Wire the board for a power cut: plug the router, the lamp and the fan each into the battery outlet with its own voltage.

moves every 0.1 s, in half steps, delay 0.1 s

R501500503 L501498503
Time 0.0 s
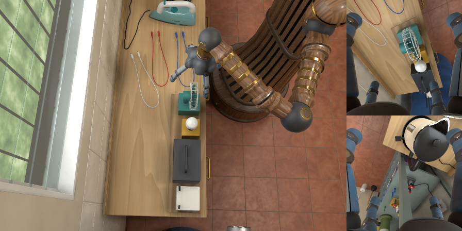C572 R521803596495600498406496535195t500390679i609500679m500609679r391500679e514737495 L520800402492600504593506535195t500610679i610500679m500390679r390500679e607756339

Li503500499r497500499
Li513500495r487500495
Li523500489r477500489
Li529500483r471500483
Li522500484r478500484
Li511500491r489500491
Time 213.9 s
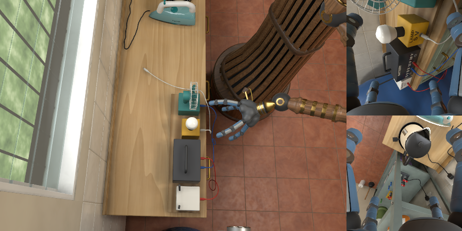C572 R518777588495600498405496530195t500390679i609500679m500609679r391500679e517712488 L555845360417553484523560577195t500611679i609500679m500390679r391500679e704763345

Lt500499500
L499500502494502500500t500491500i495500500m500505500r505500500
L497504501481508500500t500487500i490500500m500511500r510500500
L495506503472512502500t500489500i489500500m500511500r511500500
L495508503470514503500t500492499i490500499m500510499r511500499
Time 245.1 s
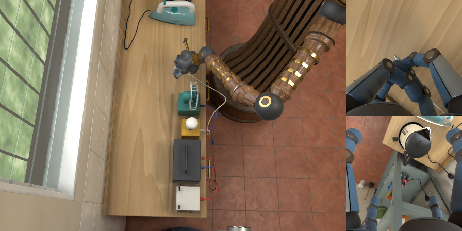C572 R518777589495600498405496530195t500390679i609500679m500609679r391500679e517712488 L501876447452585520538499593005t500502663i475500612m498478664r517500644e589773355

Le499504502
Le513524500
Le525544500
Le529550503
Le527552507
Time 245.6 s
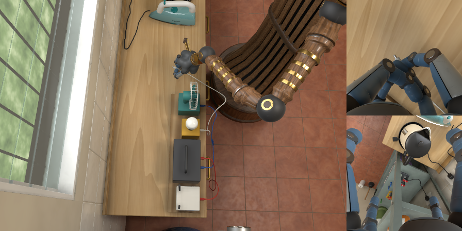C572 R518777589495600498405496530195t500390679i609500679m500609679r391500679e517712488 L501876447452586520538499593005t500503663i475500611m498478664r517500644e593778355

Le529552507
Le529552509
Le530552512
Le529554513
Le531554516
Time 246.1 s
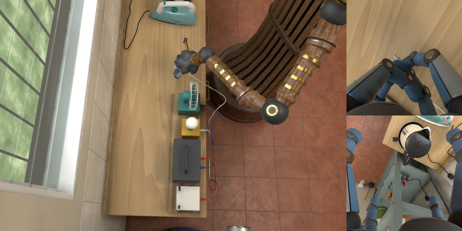C572 R518777589495600498405496530195t500390679i609500679m500609679r391500679e517711488 L501876447453586520538499592005t500503663i475500611m498478664r517500644e601792356

Le527552519
Le527550521
Le526550525
L511496499e529542520
L531490495
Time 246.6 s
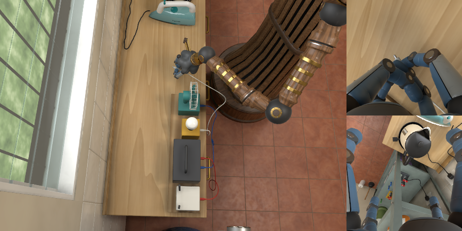C572 R518777589495600498405496530195t500390679i609500679m500609679r391500679e517712488 L501876447453586520538499592005t500502663i475500611m498478664r517500644e610806361

L552484493
L571480487
L583476482e562492469
L591476478e568484465
L594478475e574480465
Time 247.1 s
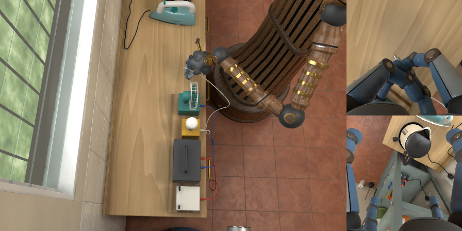C572 R518777589495600498405496530195t500390679i609500679m500609679r391500679e517712488 L518871443452585520538500593005t500503663i475500611m498478664r517500643e625809357

L593478471e580474465
L588478461e583466463
L578478447e584452461
L567474435e582440461
L556472423501498496500e579432462
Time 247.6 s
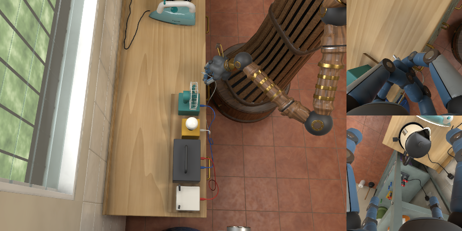C572 R518777589495600498405496530195t500390679i609500679m500609679r391500679e517712488 L541865432451585520538500593005t500503663i475500611m498478664r517500643e649802348

L544470415503496497500e574426465
L534468412503496497500e569420467
L528468412505494497500e563420474
L522468410505492497500
L521468408505492497500
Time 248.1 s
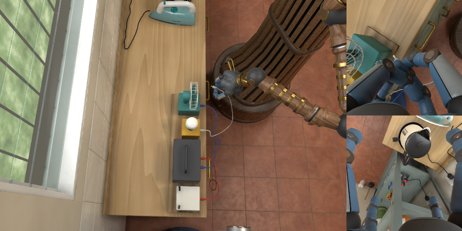C572 R518777588495600498405496530195t500390679i609500679m500609679r391500679e517712488 L552857408452585521533496594005t500502663i475500611m498478664r517500643e671782340

L521470408508490496500e550424488
L523472409508490496500e547424492
L522470410507490498500e543430497
L520472410507490498500
L521472408507490498500
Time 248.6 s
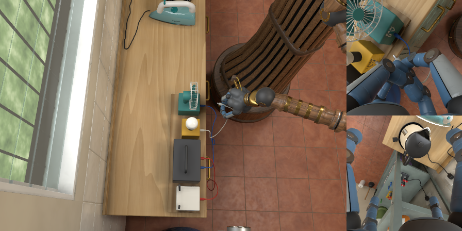C572 R518777588495600498405496530195t500390679i609500679m500609679r391500679e517712488 L558849383452585522524489596005t500502663i475500611m498478664r517500643e686762338

L523474409507488498500
L523474409509488499500e533466508
L523476409509490499500
L521480408507490498500
L519486407506488500500
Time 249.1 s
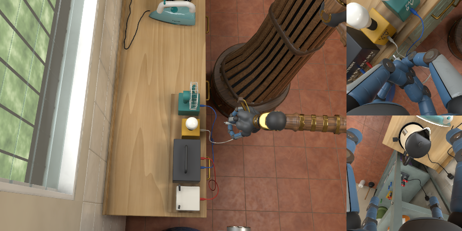C572 R518777588495600498405496530195t500390679i609500679m500609679r391500679e517712488 L564842357451584524514481597005t500503663i475500611m498478664r517500643e697751340

L513492406506488500500e511510506
L509502406507490498500e494520500
L502514406507490498500e482530496
L497526409506490500500e477536495
L492536413504492501500e467540492
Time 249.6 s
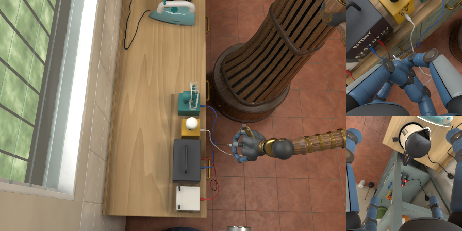C572 R518777588495600498405496530195t500390679i609500679m500609679r391500679e517711488 L566843330449583525504473596005t500502663i475500611m498478664r517500643e699756342

L486544418504492499500e457544491
L482552423504492499500e447546489
L474556429502492501500e440554491
L468560435e434562496
L461564444e422554494
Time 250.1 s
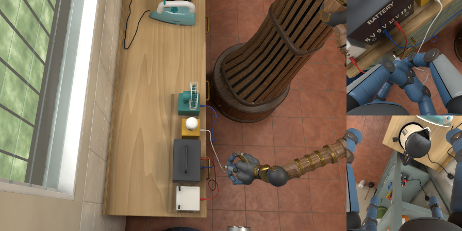C572 R518777588495600498405496530195t500390679i609500679m500609679r391500679e517712488 L561857308447581526498468595005t500502663i475500611m498478664r517500643e687769340

L451568457498498499500e412544493
L441564473
L442552490
L447536502
L457524510
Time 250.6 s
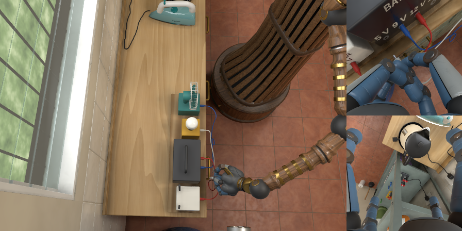C572 R518777588495600498405496530195t500390679i609500679m500609679r391500679e517712488 L547874299447581527498468595005t500502663i475500611m498478664r517500643e666782339

L467514511
L475508507
L482502505
hold
hold
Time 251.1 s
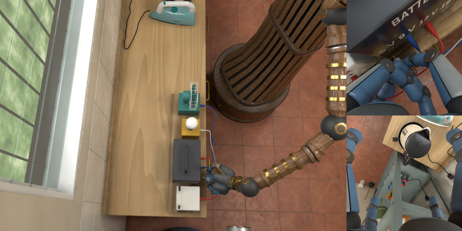C572 R518777588495600498405496530195t500390679i609500679m500609679r391500679e517712488 L539878300447581525497469595005t500502663i475500611m498478664r517500643e657785339

hold
hold
L501498504
L501496504
hold
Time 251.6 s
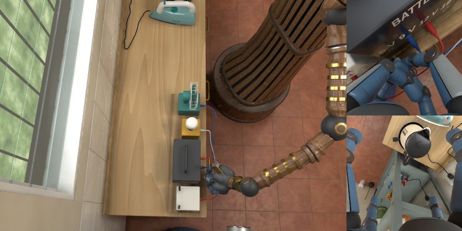C572 R518777588495600498405496530195t500390679i609500679m500609679r391500679e517712488 L539878300447581525497469595005t500502663i475500611m498478664r517500643e657785339

L501496504
L501496504
hold
hold
L495498503500502494500
L489500503499504489500
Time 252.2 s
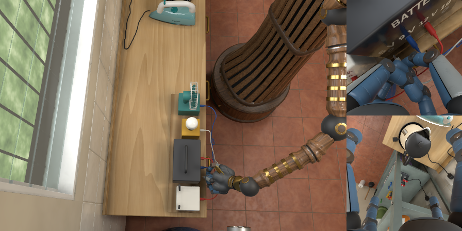C572 R518777588495600498405496530195t500390679i609500679m500609679r391500679e517712488 L539878300447581525497469595005t500502663i475500611m498478664r517500643e657785339

L488500505
L492498504499500497500e478492497
L497496501
hold
hold
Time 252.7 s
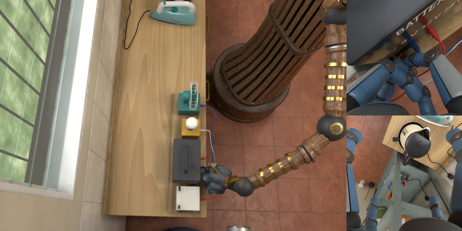C572 R518777588495600498405496530195t500390679i609500679m500609679r391500679e517711488 L537878300452584526497469595005t500502663i475500611m498478664r517500643e652782338

hold
L499496504
hold
L497496503
L497496503
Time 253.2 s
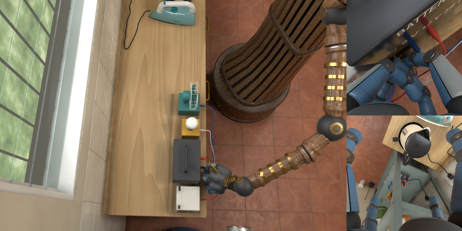C572 R518777588495600498405496530195t500390679i609500679m500609679r391500679e517712488 L536878300452584526497469595005t500502663i475500611m498478664r517500643e651782338

L497496503
L497496503
L497496503
L497496503
L495496503
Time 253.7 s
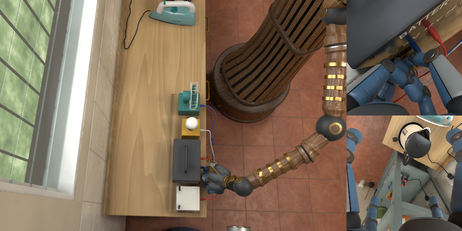C572 R518777588495600498405496530195t500390679i609500679m500609679r391500679e517711488 L535878300452584526497469595005t500502663i475500611m498478664r517500643e651782338

hold
L497498503
hold
hold
L499496504
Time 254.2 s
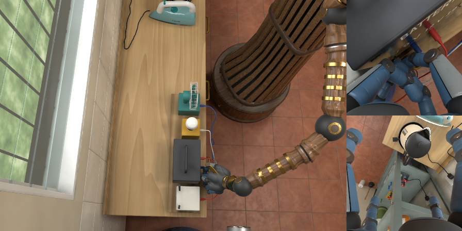C572 R518777588495600498405496530195t500390679i609500679m500609679r391500679e517712488 L535878300452584526497469595005t500502662i475500611m498477664r517500643e650782338

hold
hold
L497496503
L495496503499500502500
L492496504499500504500
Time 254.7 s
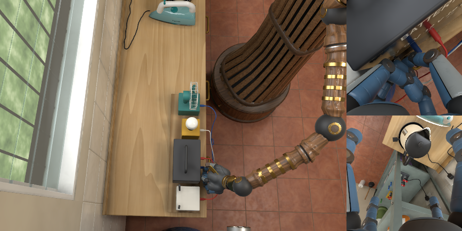C572 R518777588495600498405496530195t500390679i609500679m500609679r391500679e517712488 L535878300452584526497469595005t500502662i475500611m498478664r517500643e650782338

L492496504
L492496504501500504500
L490496505501498504500
hold
hold
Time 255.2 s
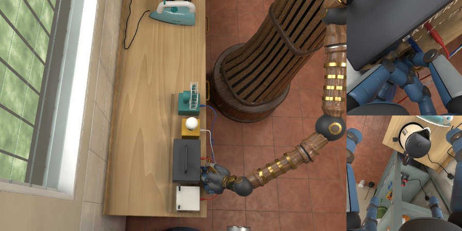C572 R518777588495600498405496530195t500390679i609500679m500609679r391500679e517712488 L534878300449582525497469595005t500502662i475500611m497477664r517500643e651783339

hold
Li499500504r507500490
L494498505499500502500
L492498504498500506500
L492496504499500508500i499501505
L492496504499498508500i500501505r507500490
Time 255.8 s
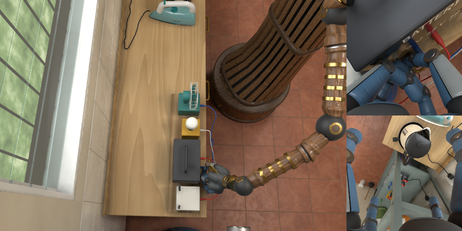C572 R518777588495600498405496530195t500390679i609500679m500609679r391500679e517712488 L533878300447581524497470595005t500501662i474500611m497477664r517500643e651784339

L491498503500498506500i500501504
L492498504500498506500
L490498505
hold
hold
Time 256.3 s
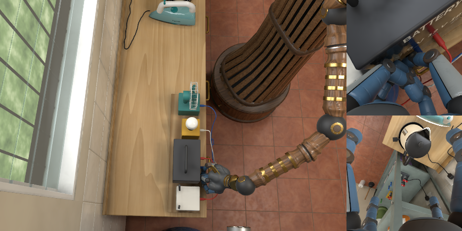C572 R518777588495600498405496530195t500390679i609500679m500609679r391500679e517712488 L533877300443579524497469595005t500502662i474500612m497477664r517501643e654786340

L494498505
L494498505i501500503
Li501499505
Li501499507
hold
L499498504i502500508
L505498504
L507498504i500501502
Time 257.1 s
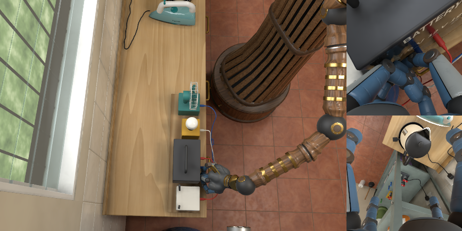C572 R518777588495600498405496530195t500390679i609500679m500609679r391500679e517712488 L532877300443578523497469595004t500501662i474500612m498477664r517500643e654787340

Li500501504
hold
Li500500503
Lt500503503i500500502m501505495
Lt500522515m499494499
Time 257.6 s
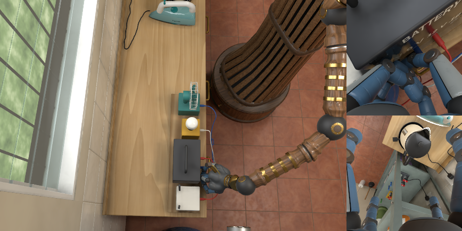C572 R518777588495600498405496530195t500390679i609500679m500609679r391500679e517711488 L533877301443579524497469595004t500501662i474500611m498477665r517500642e654787340

Lt500509503m499494499
Lt500509503m500489506
Lt500509502m501499503
Lt500506501m502506501
Lt500501499m501506501
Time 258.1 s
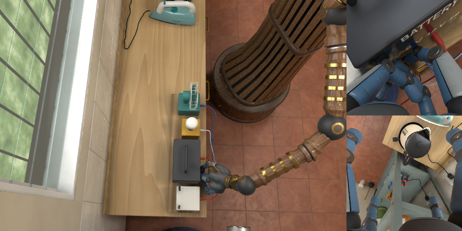C572 R518777588495600498405496530195t500390679i609500679m500609679r391500679e517711488 L533877301443579524497469595028t500517671i474500611m499470667r517500643e655787340

Lt500496497m501506501
Lt500496497
Lt500496497m500502502
Lt500497497m500502502
Lm500503501
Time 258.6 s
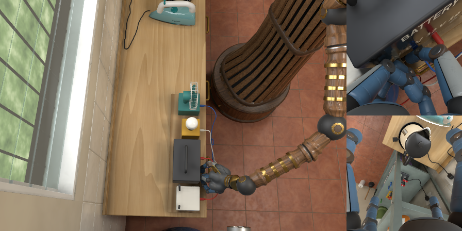C572 R518777588495600498405496530195t500390679i609500679m500609679r391500679e517712488 L533877301443579524497469595019t500516668i474500611m500477668r517500643e655787340

Lm500503501
Lm500502502
L503494503m501500502
L508486502m501497503
L513474498t500500501m500493504e506484494
L521464492m500491504e512476489
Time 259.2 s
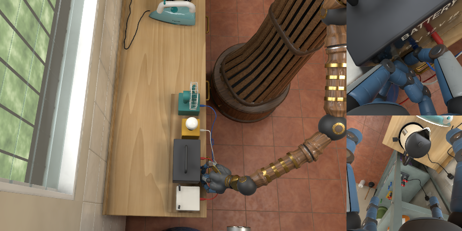C572 R518777588495600498405496530195t500390679i609500679m500609679r391500679e517712488 L534876300443579524497469595018t500514666i474500611m501477673r517500643e656786340

L526458491t500501501m499493504
L528458492t500501501
L532452493498500499500t500501502m500498503
L540444498496500499500
L549436505492500499500t500501502m500500501
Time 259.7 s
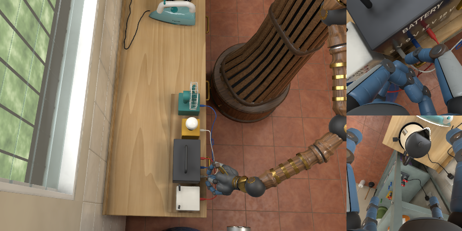C572 R518777588495600498405496530195t500390679i609500679m500609679r391500679e517712488 L541866298443579523497470595028t500515668i474500611m500468678r517500643e664779338

L555434511487498500500t500500501e572452498
L559440521483498501500t500499498e579444502
L561444528479498500500t500500499
L561446532479498500500t500500499
L559446533481498500500t500499498
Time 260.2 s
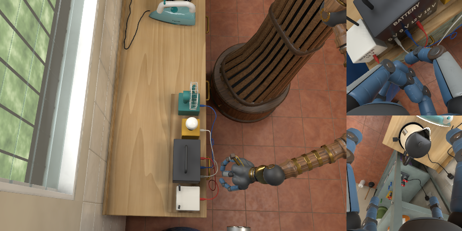C572 R518777588495600498405496530195t500390679i609500679m500609679r391500679e517712488 L556850301443582510494484599028t500515668i474500611m500467679r517500643e686765338

L552454533485498502500t500499498e564450518
L545460529487498500500t500499498e550454516
L537468522492500499500e538468514
L528476517494500500500e524476510
L516486509e515490507
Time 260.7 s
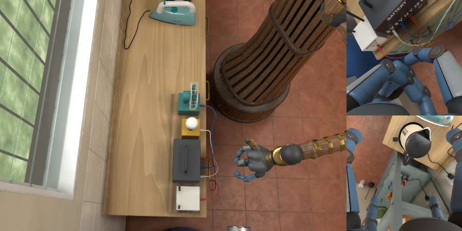C572 R518777588495600498405496530195t500390679i609500679m500609679r391500679e517712488 L569839308443582497492499600027t500514666i474500611m500467679r517500643e704751344

L506494506
hold
hold
hold
L501496503t500500501
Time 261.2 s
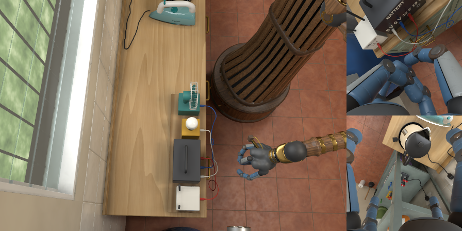C572 R518777588495600498405496530195t500390679i609500679m500609679r391500679e517712488 L571837309443582495492500600027t500514665i474500611m500467679r517500643e706750345

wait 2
Lt500501501
Lt500501502
hold
Lt500501502
Lt500501502
Lt500500501
Lt500500498
Lt500501499
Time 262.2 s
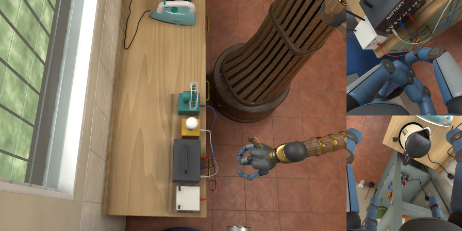C572 R518777588495600498405496530195t500390679i609500679m500609679r391500679e517712488 L571837309443582496492500600029t500516670i474500611m500467679r517500643e706750345

Lt500500499
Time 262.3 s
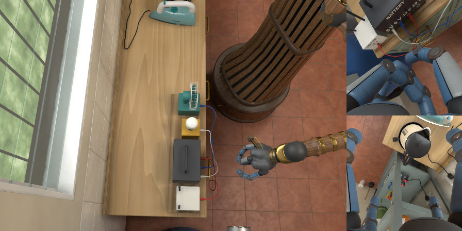C572 R518777588495600498405496530195t500390679i609500679m500609679r391500679e517712488 L571837309443582496492500600029t500515669i474500611m500467679r517500643e706750345

Lt500499498
hold
Lt500499498
Lt500499498
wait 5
Lt500500501
hold
Lt500500501
Lt500500501
Lt500501501
Lt500501502
hold
Lt500501502
done
